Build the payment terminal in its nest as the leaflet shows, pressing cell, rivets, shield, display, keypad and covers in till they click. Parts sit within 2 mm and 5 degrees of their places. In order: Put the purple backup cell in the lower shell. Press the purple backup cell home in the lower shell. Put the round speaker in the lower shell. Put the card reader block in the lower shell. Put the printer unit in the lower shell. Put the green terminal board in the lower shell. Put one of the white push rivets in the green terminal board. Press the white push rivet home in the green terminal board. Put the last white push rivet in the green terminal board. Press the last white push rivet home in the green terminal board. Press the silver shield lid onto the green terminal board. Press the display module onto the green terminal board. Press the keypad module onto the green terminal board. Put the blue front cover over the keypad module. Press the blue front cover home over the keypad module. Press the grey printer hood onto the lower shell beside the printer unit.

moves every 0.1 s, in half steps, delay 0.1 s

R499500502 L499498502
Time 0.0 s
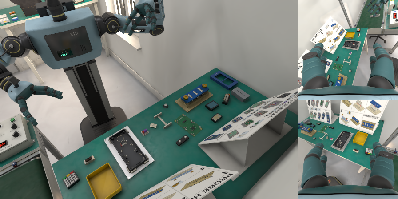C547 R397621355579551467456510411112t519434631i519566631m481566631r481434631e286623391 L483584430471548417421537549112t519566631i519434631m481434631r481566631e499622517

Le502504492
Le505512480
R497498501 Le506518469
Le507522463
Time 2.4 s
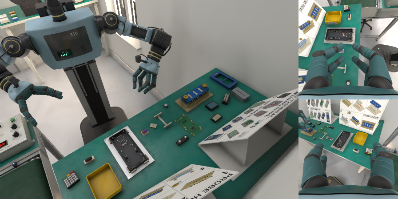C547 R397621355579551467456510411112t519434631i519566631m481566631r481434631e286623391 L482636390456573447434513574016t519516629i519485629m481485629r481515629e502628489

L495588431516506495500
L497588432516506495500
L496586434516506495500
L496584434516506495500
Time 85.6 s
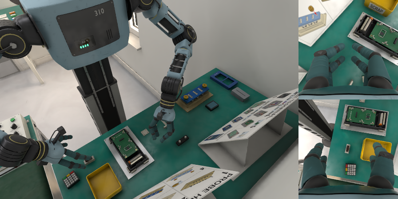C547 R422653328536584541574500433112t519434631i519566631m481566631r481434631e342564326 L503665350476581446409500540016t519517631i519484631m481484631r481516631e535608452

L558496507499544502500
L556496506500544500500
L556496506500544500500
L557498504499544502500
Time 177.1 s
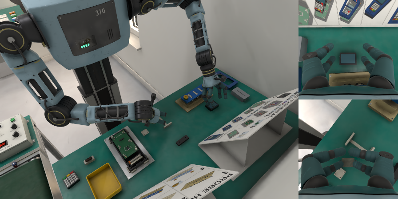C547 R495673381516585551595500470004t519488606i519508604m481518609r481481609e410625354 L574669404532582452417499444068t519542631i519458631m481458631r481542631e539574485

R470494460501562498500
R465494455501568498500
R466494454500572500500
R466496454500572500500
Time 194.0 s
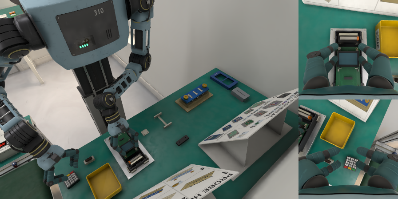C547 R421661309549584475454501411032t519476609i519524609m481525609r481475609e339604374 L468671341536581453420500439046t519531631i519469631m481466631r481534631e480629436

L501520503
Lm500540486r500461486
Lr500460485
Lm500541485
hold
Lr500459485
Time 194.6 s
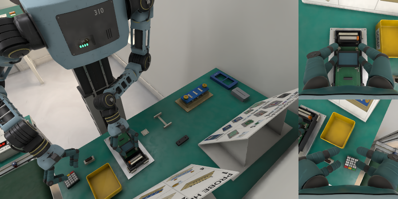C547 R421661310549584475454501411032t519476609i519524609m481525609r481475609e339604374 L468672341535581453420500439046t519531631i519469631m481466631r481533631e480629436

hold
L501512503
L501502503
L501496503t500513500i500487500m500531491r500470491
Lt500519500i500481500m500523496r500478496
Lm500520497r500481497
Lm500518498r500483498
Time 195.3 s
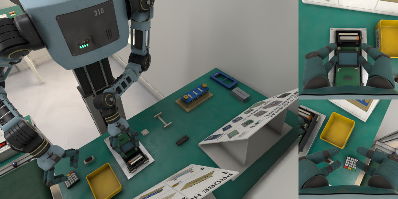C547 R421661309549584475454501411032t519476609i519524609m481525609r481475609e339604374 L468672341535581454420500439065t519541631i519461632m481466631r481534631e479629436

Lm500515499r500486499
Lm500512499r500489499
L502500501m500509499r500492500
Lm500506499r500495500
Lm500503500r500497500
Lm500501500r500499500
Lm500497500r500503500
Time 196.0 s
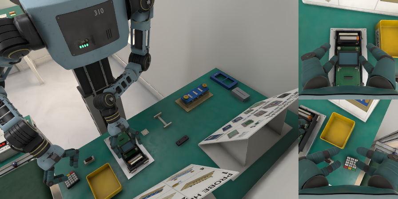C547 R421661309549584475454501411032t519476609i519524609m481525609r481475609e339604375 L468671341535581454420500440083t519550631i519451631m481464632r481536632e480629437

Lm500495500r500505500
Lm500492500r500507500
Lm500489499r500510499
Lm500490499r500510499
Lm500492499
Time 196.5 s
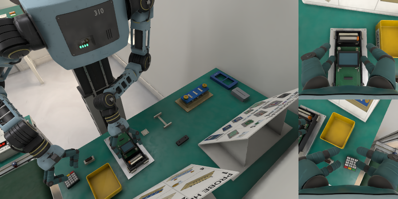C547 R421661309549584475454501411032t519476609i519524609m481525609r481475609e339604374 L468672341535581454420500439083t519550631i519451631m481456632r481544632e480629437

Lr500505499
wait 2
Rt500498503i500502503m500501503r500499503
Rt500489512i500511512m500510512r500490512
Rt500476519i500526520m500525520r500475520
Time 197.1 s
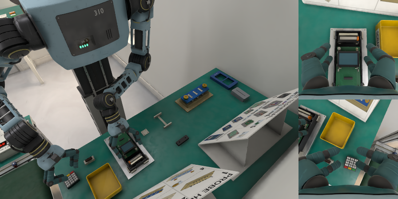C547 R421661309549584475454501411033t519475610i519524610m481525610r481475610e339604374 L468672341535581454420500439083t519550631i519451631m481450631r481550631e480629437

Rt500465518i500534519m500534519r500466519
Rt500470511i500531512m500531512r500469512
Rt500482503i500518504m500518504r500482504
Rt500493500i500510500m500510500r500490500
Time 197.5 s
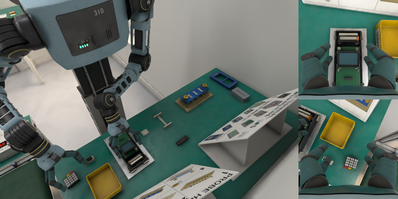C547 R421661309549584475454501411098t519441631i519556631m481556631r481444631e339604374 L468672341535581454420500439083t519550631i519451631m481450631r481550631e480629437

hold
hold
R496502503500504500500t500512500i500488500m500488500r500512500 L504478505500506500500t500505500i500495500m500495500r500504500
R492504502500508500500m500488500r500512500 L510460506500514500500e524502506
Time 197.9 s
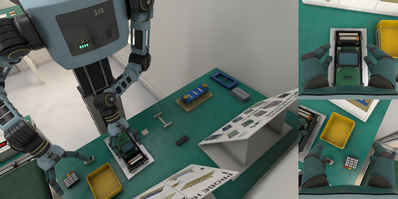C547 R421661309549584475454501411112t519434631i519566631m481565631r481434631e339604374 L468672341535581453420500439083t519550631i519451631m481450631r481550631e480629437

R489506503500514500500t500511500i500488500m500489500r500511500 L525456509502532501500r500504500e551504519
R486508504499516502500t500511499i500489499m500490499r500510499 L536466513502550501500t500501500e577502530
R484508505497520501500t500511500i500489500m500489500r500511500 L544478515502564501500e598498538
R482510504497522501500t500511500i500489500m500489500r500511500 L548482517502570501500
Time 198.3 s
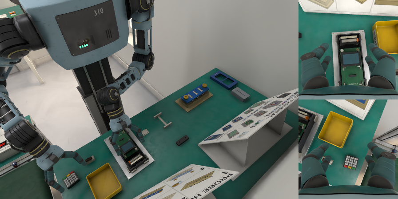C547 R419662309548584472449501414087t519448631i519552631m481552631r481447631e339605377 L471666342529582450413500451092t519555631i519446631m481446631r481554631e486630439

R482510504498522499500t500505500i500495500m500490500r500511500 L550484517502574501500
R482510504500522500500t500505500i500495500m500496500r500504500 L550486517502576501500
R482512504500522500500t500504500i500495500m500496500r500504500 L551486515502576501500
R482514504499522502500t500504500i500494500m500496500r500504500 L551486515502576501500e619454516
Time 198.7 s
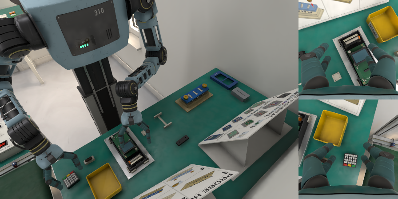C547 R416664309544583467439500420068t519458631i519543631m481541631r481459631e341606383 L478664344508582444401500487093t519555631i519446631m481445631r481554631e502628445

R484516505499520502500t500502500i500497500m500498500r500502500 L551486515502574501500
R486518504500518500500t500505499i500493499m500492499r500508499 L553486516502574501500
R489518503500512500500t500499500i500501500m500500499r500500499 L554486514502574501500
R493518501t500499500i500501500m500501500r500499500 L552486513502576501500
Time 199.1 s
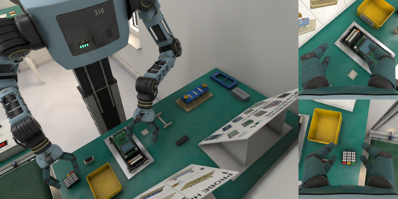C547 R414666310540583462431500428059t519462631i519538631m481538631r481462631e344607389 L485662346485583446404501528093t519555631i519446631m481445631r481554631e520621447

R496514500m500503500 L550486512502576501500
L550486512502576501500
L549486511502574501500
L547488510502570501500
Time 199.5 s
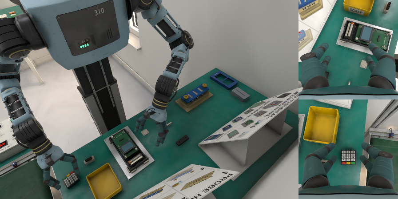C547 R413669309539583461429500430060t519462631i519538631m481538631r481462631e345608390 L492660349466584457423501563093t519555631i519446631m481445631r481554631e531612446

L538500510502558501500
L528510507500544500500
L517514507500526500500
L507508504
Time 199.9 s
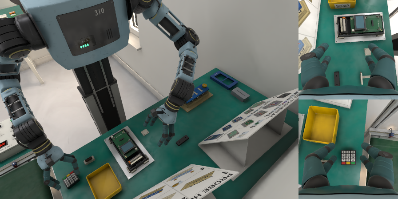C547 R413669309539583461429500430060t519462631i519538631m481539631r481461631e345608390 L498660350453584472448500585093t519555631i519446631m481445631r481554631e536608441

hold
hold
hold
hold
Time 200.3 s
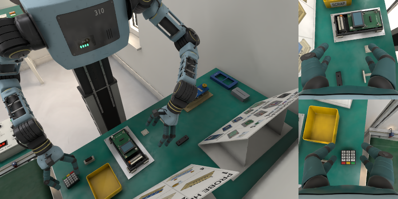C547 R413669309539583461429500430060t519462631i519538631m481539631r481461631e345608390 L499661351452584474453500588093t519555631i519446631m481445631r481554631e536608441

L499500502
hold
L497500501
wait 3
R501514503500502500500
R500530504
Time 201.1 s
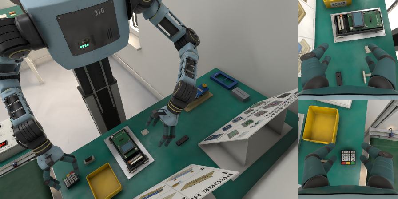C547 R413669309539583461429500430060t519462631i519538631m481539631r481461631e345608390 L499661351452584474453500588093t519555631i519446631m481445631r481554631e535608440

R498544503
R498548503
R498542503498502499500
R499532502
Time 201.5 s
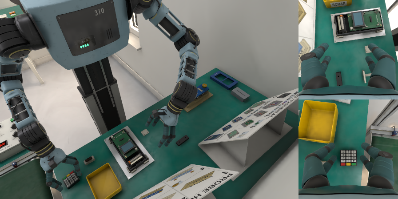C547 R413675310538584461428500430060t519462631i519538631m481539631r481461631e347609390 L499661351452584474453500588093t519555631i519446631m481445631r481554631e535608440

R498520503
hold
hold
R499500502t500506500i500494500m500494500r500506500
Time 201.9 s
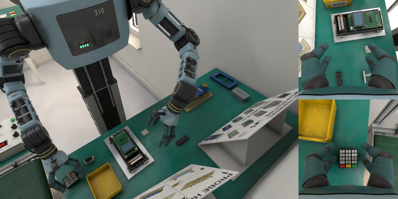C547 R413679310538583460428500431060t519462631i519538631m481539631r481461631e348610391 L499661351452584474453500588093t519555631i519446631m481445631r481554631e536608440

Rt500503500i500495500m500495500r500505500
Rt500513498i500480497m500480497r500520497
Rt500505500i500495500m500495500r500505500
Rt500505500i500496500m500501500r500499500
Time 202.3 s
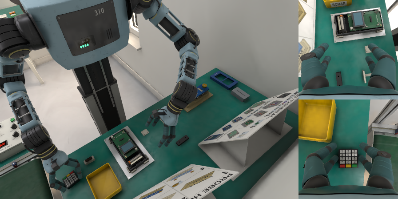C547 R413679310538583460428500431049t519467631i519532631m481533631r481467631e348610390 L499661351452584474453500588093t519555631i519446631m481445631r481554631e536608440

Rt500506499i500491498m500486497r500514497
Rt500516496i500475492m500471492r500530491
Rt500520493i500468486m500463486r500538486
R499496502t500495501i500509502m500496500r500504500
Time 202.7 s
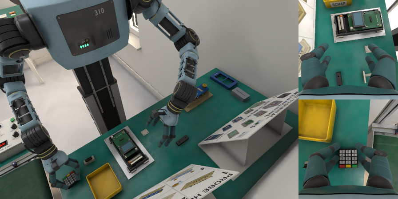C547 R413679310538583460428500431026t519477629i519519629m481531631r481469631e348610390 L499661351452584474453500588093t519555631i519446631m481445631r481554631e536608440

R499482502t500487504
R499464502m500495501r500504500
R499446502r500506500
R501440503m500493500r500507500e484484500
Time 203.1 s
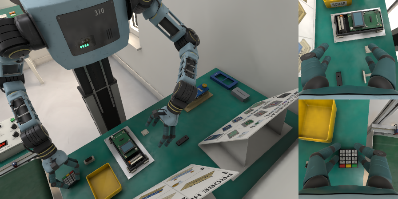C547 R413677310538583460428500431034t519473631i519523630m481532631r481468631e348610391 L499661351452584474453500588093t519555631i519446631m481445631r481554631e536608440

R501452503m500492499r500508499
Rm500491499r500509499
Rm500490498
Rr500510498
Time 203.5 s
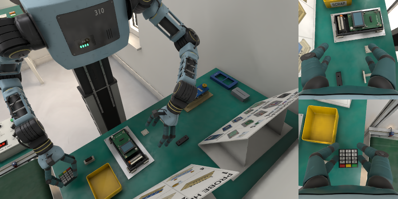C547 R413669310538583460428500431040t519472631i519528631m481532632r481468632e346608391 L499661351452584474453500588093t519555631i519446631m481445631r481554631e535608440

Rm500489498r500511498
Rm500489498r500512498
Rm500488498
Rm500487497r500513497
R503492504r500514497
R507478508m500486497
R523472524500502500500m500485497r500515497
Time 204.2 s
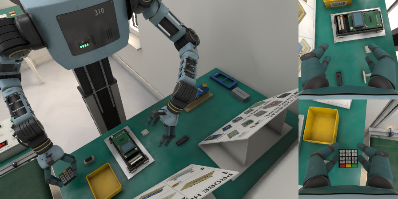C547 R413669310538583460428500431040t519472631i519528631m481532632r481468632e345608391 L499661351452584474453500588093t519555631i519446631m481445631r481554631e535608440

R545476543
R570484564500504500500m500484496r500516496
R587490578500506500500m500483496r500517496
R598494587500508500500e573522566
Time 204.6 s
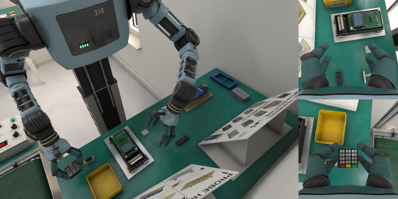C547 R420665316538583459427500432040t519472631i519528631m481531632r481469632e349609395 L499661351452584474453500588093t519555631i519446631m481445631r481554631e535608440

R604496592501508498500m500482496r500518496
R606496593501508498500m500482495
R606496593501506498500m500481495r500519495
R606496593500506500500m500480495r500520495e586492568
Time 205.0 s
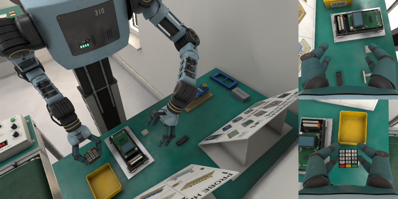C547 R436665330536583458424500435040t519472631i519528631m481531631r481469632e361612406 L499661351452584474453500588093t519555631i519446631m481445631r481554631e536608440

R606496593500506500500e570492551
R600498588501506498500m500479495r500521495e547502522
R590502580501506498500r500521494e527514497
R568510563m500478494r500522494e512520479
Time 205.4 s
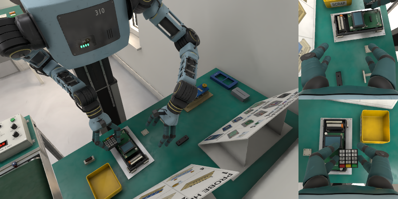C547 R452665345534584457421499438040t519472631i519528631m481531631r481469631e373611415 L499661351452584474453500588093t519555631i519446631m481445631r481554631e536608440

R545520543e503522474
R521524523m500477494r500523494e498516476
R508518511e495510484
Rm500476493r500524493e496506491
